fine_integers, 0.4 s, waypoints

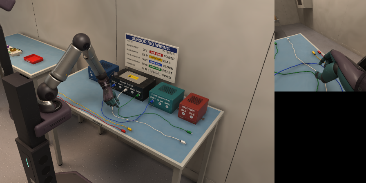R 426 -222 102, 32 -47 -83, -83 -56 -1, 13, tips 15 27 124, 15 67 125, 7 44 74, -10 40 66, -21 39 59. Base. Camera -628 -1135 1077, 69 49 -53, 60 -80 3
42607,-22242,10200,24378,-13064,7552,1321,1536,2692,12393,1482,6663,12547,664,4363,7439,-986,4022,6584,-2115,3949,5941,0,0,0

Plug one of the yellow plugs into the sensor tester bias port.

35599,-32190,6731,20706,-16965,6492,1283,1539,2651,12400,1465,6631,12543,657,4325,7414,-990,4029,6575,-2088,3950,5941,-3,2,1
